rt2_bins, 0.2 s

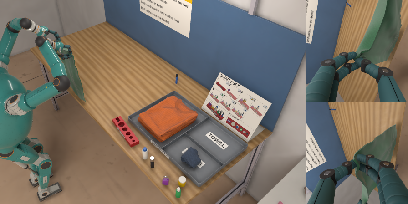R 478 -97 443, 68 15 -71, -73 10 -68, 0, tips 0 -6 143, 12 7 145, -12 7 145. L 481 110 447, 69 -15 -71, -72 -27 -64, 0, tips 0 5 143, 12 -9 146, -12 0 143. Base. Camera -55 -1709 1488, 44 59 -68, 80 -61 -1

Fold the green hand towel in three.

0 138 128 123 128 128 128 255 128 128 128 128 128 128 128 128 128 138 129 123 128 128 128 255 128 128 128 128 128 128 128 128 128 128 128 128
